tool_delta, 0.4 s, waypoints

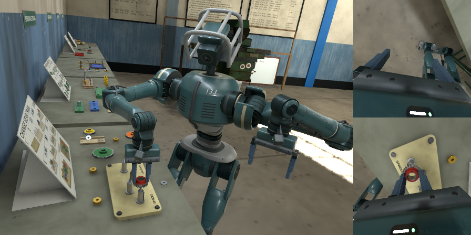R -73 501 738, 1 100 0, -97 1 -23, 33. L 339 399 709, 1 100 1, -83 0 56, 110. Base. Camera 607, 3 34 94, 100 -10 0

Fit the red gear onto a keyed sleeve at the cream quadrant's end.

R510500503500500501489 L500500500 B500500500
